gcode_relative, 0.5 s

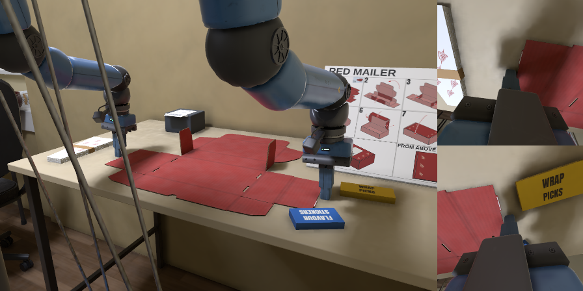R 458 -305 13, 0 -7 -100, -1 -100 7, 0. L 464 302 13, 0 6 -100, -1 -100 -6, 0. Base. Camera -215 -384 325, 85 44 -30, 46 -89 0

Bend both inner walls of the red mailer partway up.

T1 G91 G1 X-0.4 Y11.1 Z17.6 A-0.4 B0.0 C0.0 S0.0
T2 G91 G1 X-0.2 Y-11.3 Z17.8 A0.3 B0.0 C0.0 S0.1
